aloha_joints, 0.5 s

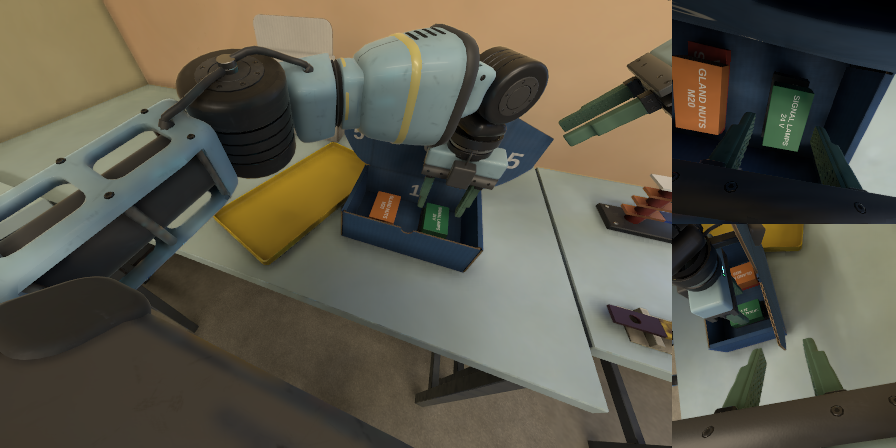R joints 134 26 -75 47 115 -94 -60, 676 -183 219, 3 57 -82, 100 -6 -1, 40. L joints 134 -3 -96 57 101 -90 60, 593 -40 79, 0 1 -100, 1 -100 -1, 60. Torso joints 296. Base. Head 22 49. Camera 220 29 393, 61 24 -76, 37 -93 0
[2.334, -0.046, -1.680, 0.994, 1.769, -1.572, 1.041, 0.54, 2.331, 0.462, -1.309, 0.818, 2.003, -1.639, -1.039, 0.37, 0.296, 0.000, 0.000, 0.000, 0.382, 0.859]

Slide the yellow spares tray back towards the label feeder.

[2.409, 0.275, -1.644, 1.292, 1.793, -1.632, 0.933, 0.54, 2.330, 0.464, -1.308, 0.821, 2.003, -1.638, -1.038, 0.37, 0.296, 0.000, 0.000, 0.000, 0.380, 0.858]
